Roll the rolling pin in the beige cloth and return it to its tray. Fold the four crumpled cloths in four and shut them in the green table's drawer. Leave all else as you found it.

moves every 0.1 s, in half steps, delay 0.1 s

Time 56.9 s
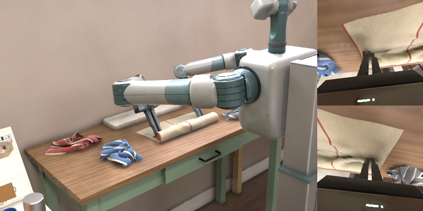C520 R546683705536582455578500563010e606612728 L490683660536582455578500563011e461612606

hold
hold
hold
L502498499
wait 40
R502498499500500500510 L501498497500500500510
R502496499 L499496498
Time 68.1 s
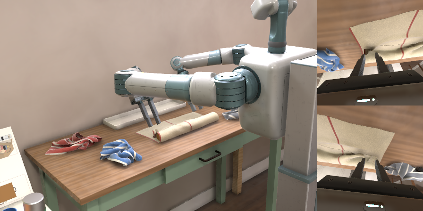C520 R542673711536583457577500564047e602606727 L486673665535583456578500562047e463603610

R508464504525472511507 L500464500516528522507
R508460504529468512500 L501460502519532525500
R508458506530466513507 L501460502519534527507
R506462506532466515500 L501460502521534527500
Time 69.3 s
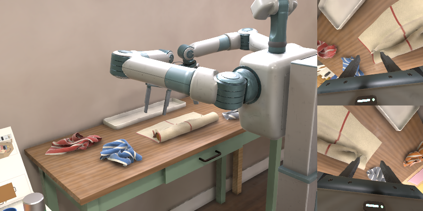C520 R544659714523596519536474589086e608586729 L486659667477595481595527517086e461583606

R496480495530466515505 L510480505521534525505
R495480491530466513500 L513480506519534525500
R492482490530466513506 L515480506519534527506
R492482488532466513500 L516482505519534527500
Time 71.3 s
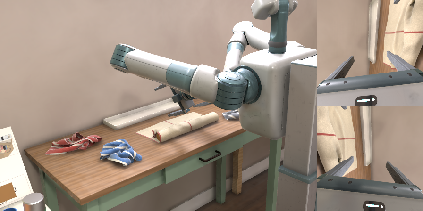C520 R534648705440542569487411543128e603578726 L497648674445543571541589478128e463578608

hold
hold
hold
hold
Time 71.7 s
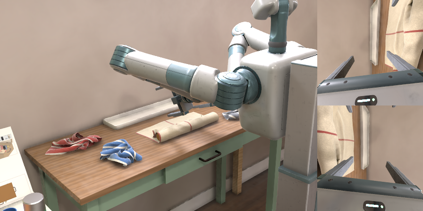C520 R533648704434535566487408536128e603580726 L497648675446540574537590479128e462579607

R499500498504496501500 L503502501503504503500
R499504496508492504500 L506506504504510507500
R496508495512488504500e509532508 L508512506508516512500e489530493
R494512494515484508500e520550515 L510514505512522517500e479550482
R494514494518480509500e532564521 L510514505514524518500e475568468
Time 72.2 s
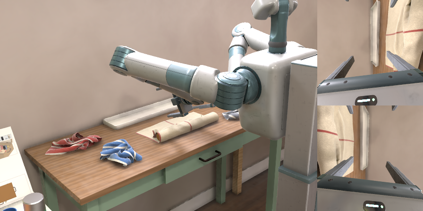C520 R533649703431532565487406533128e603581726 L498649675448537577534592479128e462580607

R494516494520478508500e541568522 L510516505515526520500e469572457
R493516492520478508500e545568521 L510516505515526520500e472574452
R493516492520478508500e547562520 L512516504515526520500e471570449
R496512493517482507500e543554515 L511514503514522518500e474558452
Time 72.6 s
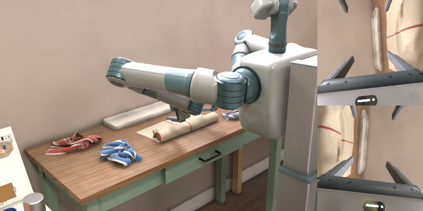C520 R531652703423523560488403522128e608592729 L499652677456525586521596483128e458591602

R496510495515486506500e538542513 L509510503511518515500e481546460
R499504496
R501502496505494503500 L504502501504506505500
hold
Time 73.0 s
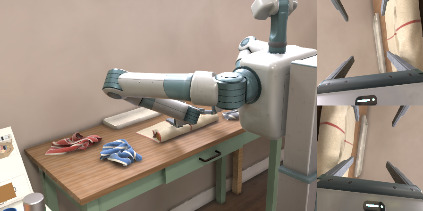C520 R530654702418515555490401512128e614599732 L500654678464516592511599487128e455600596

hold
R502498499
hold
hold
R502500499
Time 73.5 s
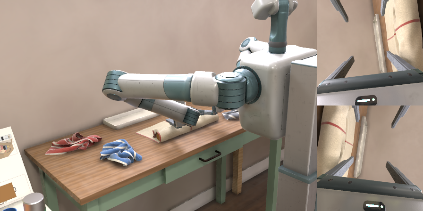C520 R530654702417514553490401512128e615600732 L500654678465515592510599488128e454601595

L501500497
L501502497
R501500497 L501504497
L502504499
R501500497
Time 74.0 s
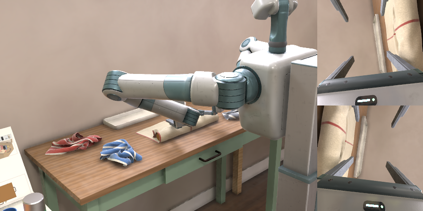C520 R530654702417514553490401512128e615600732 L500654677465515592510599488128e454601595

L502502499
R501500497
hold
hold
hold
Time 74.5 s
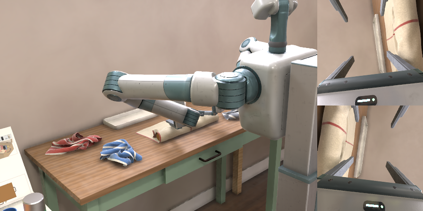C520 R530654702417514553490401512128e615600732 L500655678465515592510599488128e455602595

R502500499 L501500497
R502502499 L501502497
R502504499 L501506497
hold
hold
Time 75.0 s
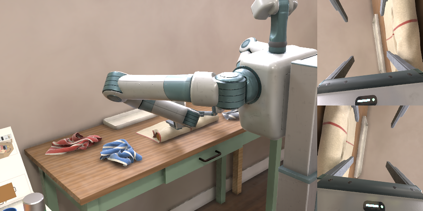C520 R530655702417514553490401512128e615601732 L500656677464515592510599488128e455602595

hold
R501500497
L502500499
R501502497 L502502499
L502504499
hold
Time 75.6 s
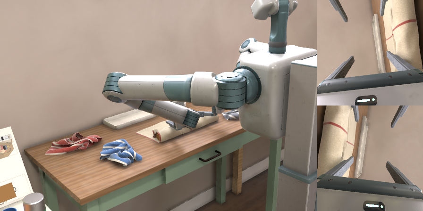C520 R530655702417514553490401512128e615601732 L500656677464515592510599488128e455603595

L502502499
hold
hold
hold
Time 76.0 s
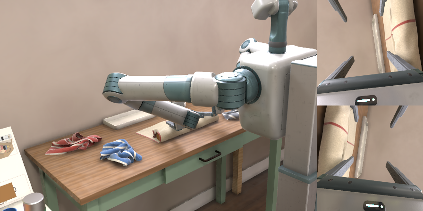C520 R530656702417514553490401512128e615602732 L500657678464515592510599488128e455603595

R502500499
R502506499 L501500497
R502510499 L501502497
R502506499 L501504497
R501500497 L501504497
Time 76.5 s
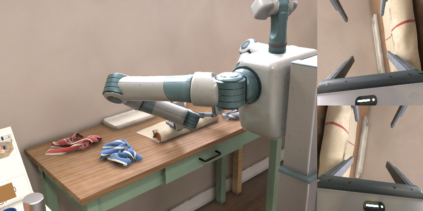C520 R530657702417514553490401512128e615602732 L500657677465515592510599488128e455604595

L501504497
R501498497
R499502498
hold
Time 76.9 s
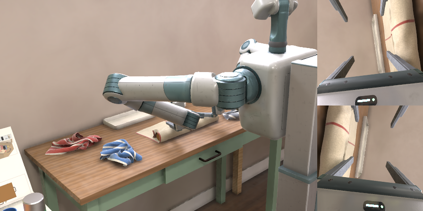C520 R530657702417514553490401512128e615603732 L500658677465515592510599488127e455604595

L502502499
hold
R502498499
L503502497
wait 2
R501500497
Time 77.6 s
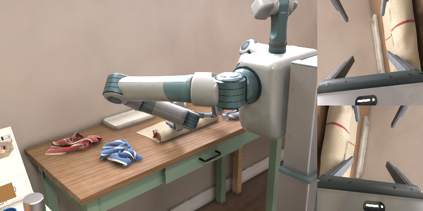C520 R530657702417514553490401512128e615603732 L500658678464515592510599488127e455604595

R501502497
R500504500 L500502500
R497502505 L497502505
R491502511 L493502511
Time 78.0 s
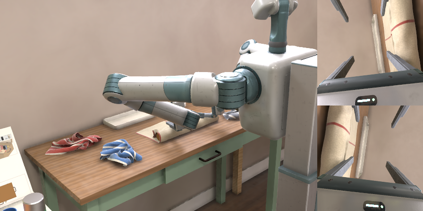C520 R530657702417514553490401512127e615603732 L500658678465515592510599488127e455604595

R487502517 L487504517
R482502523 L482502521
R481502525 L480502523
R481502525 L480502523
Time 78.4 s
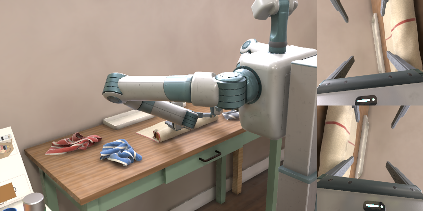C520 R528658704417515553490401512127e616602732 L498658680465515592510599488127e454603594

R481502525 L481502525
R481502525 L479502526
R479502526 L479502526
R479500526 L479502526
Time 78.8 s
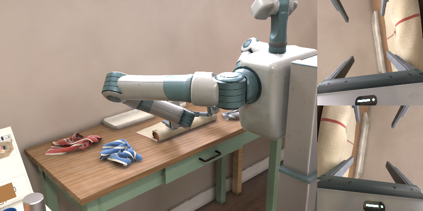C520 R525658708417515553490401512127e617601732 L495658684465515592510599487128e454602594

R479500526 L480502523
R481500525 L480502523
R481502525 L480502523
R481502525 L479502526
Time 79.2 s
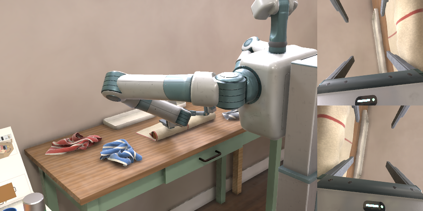C520 R521659712417515553490401512127e618600733 L492659688465515592510599487128e454601593

R482502527 L479502526
R479502526 L479502526
R480502528 L479502526
R479502526 L479502526
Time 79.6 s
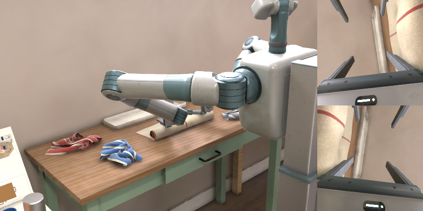C520 R518659717417515553490401512127e619599733 L488659693465516592510599487127e454600593

R481502525 L479502526
R481502525 L480502523
R481502525 L478502524
R480502523 L480502523
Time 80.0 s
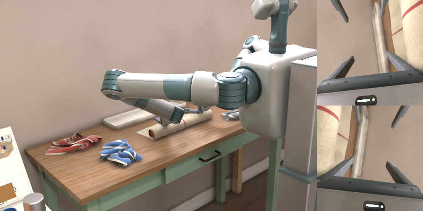C520 R515659721417515553490401512127e619598733 L485659697465516592510599487127e454599593

R483500520 L483500520
R490500514 L490500514
hold
hold
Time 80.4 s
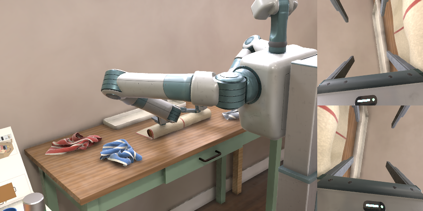C520 R512659725417515553490401512127e619598733 L482660700465516592510599487128e454599593

hold
hold
R501494497 L501494497
R501488497e511508503 L503488497e497512490
R503480495e518510505 L504480494e492508482
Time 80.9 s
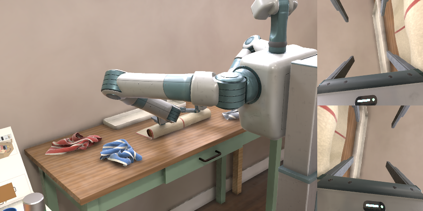C520 R512659725417515553490401512127e619598733 L481659701465516592510599487128e454599593

R507472489e523512505 L508474491e490510476
R518468477e529516505 L518466477e488516468
R529466465e533524506 L529468465e489526466
R539476451 L541476451e490528470
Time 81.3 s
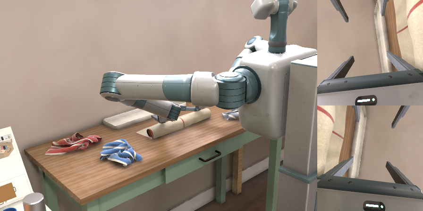C520 R512656724417515554490401512128e622600734 L482656700465515592510599487128e452600590

R543488446 L545488445e494524481
R540502449 L540502449
R531512460 L533512460
R519514475 L521516474
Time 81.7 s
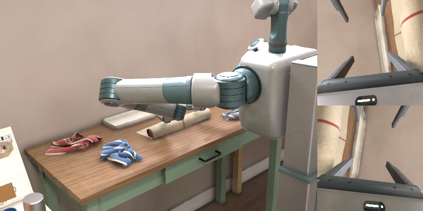C520 R519654716417515553490401512128e626603734 L489654692465515592510599487128e451604586

R510516486 L511516488
R504512494 L506512494
R503510497 L503508497
L501504497
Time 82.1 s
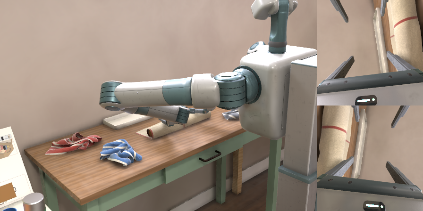C520 R521656713417514553490401512128e626607734 L491656689464515592510599488128e451608586

hold
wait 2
R500502500 L502502499
L500504500
R497502503 L499504503
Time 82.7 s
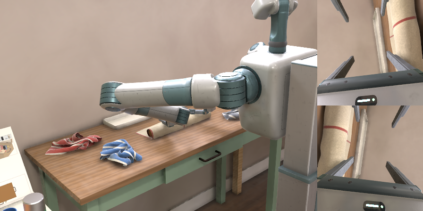C520 R521657713417514553490401512127e626607734 L491657689464515592510599488128e452609586

R494502506 L494504508
R488502514 L490502514
R485502520 L485504520
R482502523 L482502523
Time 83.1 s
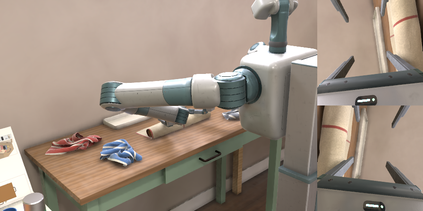C520 R520657715417515553490401512127e626607734 L490657690465515592510599488127e452608586

R481502525 L481502525
R479502526 L479502526
R479502526 L479502526
R481502525 L479502526
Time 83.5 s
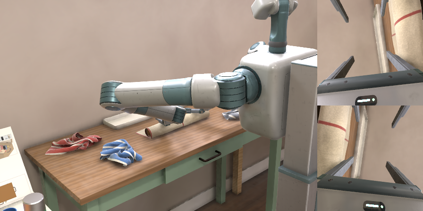C520 R517658719417515553490401512127e626607734 L487658694465515592510599487128e452608586

R481500525 L481500525
R481500525 L481500525
R481500525 L481500525
R481500525 L481502525
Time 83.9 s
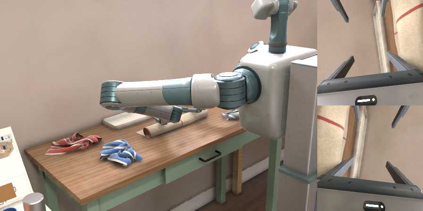C520 R513658723417515553490401512127e626606734 L483658699465515592510599487128e452608586

R480500523 L480502523
R481502525 L480502523
R480502523 L480500523
R481502525 L479502526
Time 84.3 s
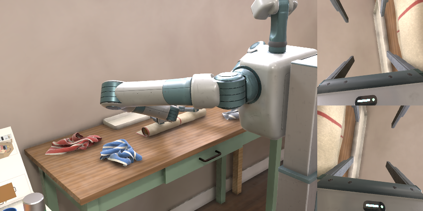C520 R510659727417515553490401512127e626606734 L480659703465515592510599487128e452607587

R481502525 L479502526
R481502525 L479502526
R481502525 L480504523
R481500525 L480504523
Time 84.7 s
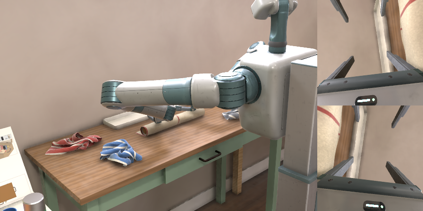C520 R506659731417515553490401512127e625606734 L476659707464515592510599487128e452608588

R480502523 L482502523
R483502520 L483502520
R487502517 L489500516
L492500509
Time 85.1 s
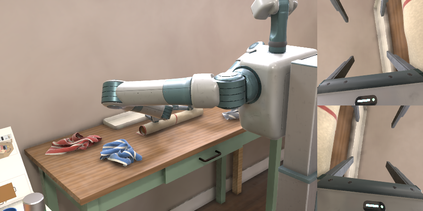C520 R503659735417515553490401512127e624606734 L473660711464516592510599487128e453608589

hold
hold
hold
R501494497 L502494499
R501488497 L503488497
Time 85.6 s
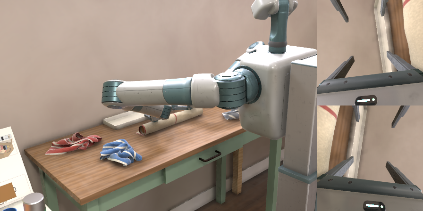C520 R502660736417515553490401512127e624606734 L472660712464516592510599487128e453608589

R504478494 L505480496
R508472491 L508472491
R518464479e507482502 L518464479e496482493
R529464465e509480503 L529464465e494482487
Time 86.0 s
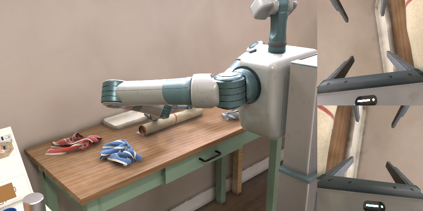C520 R503658736417515553490401512128e624605734 L473658711464515592510599487128e452607589

R539474451e509488503 L539474451e492486484
R543490446e509502501 L543488446e496502487
R540504449 L538502450e496508489
R533512460 L531510460
